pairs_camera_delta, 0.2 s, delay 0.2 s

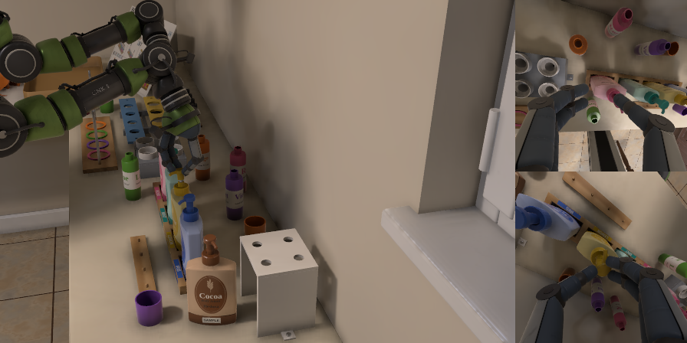R -170 -8 1352, -7 86 50, -83 -33 46, 12, tips 0 -13 143, 12 14 146, -12 16 146. L -223 -170 1593, 16 94 30, 32 24 -91, 35, tips 0 27 145, 12 -26 146, -12 -26 147. Base. Camera 812, 0 -89 -45

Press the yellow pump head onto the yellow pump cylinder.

R: position x=-1 y=+16 z=+6 rotation rx=+0.9 ry=-0.8 rz=+1.6 grip=-12 thumb thumb_x=+0 thumb_y=+33 thumb_z=-21 index index_x=+0 index_y=-31 index_z=-17 middle middle_x=+0 middle_y=-31 middle_z=-16 | L: position x=+1 y=+0 z=+0 grip=+1 thumb thumb_x=+0 thumb_y=+0 thumb_z=-1 index index_x=+0 index_y=-1 index_z=+0 middle middle_x=+0 middle_y=+0 middle_z=+0 | base forward=+0 left=+0 turn_left=+0.0
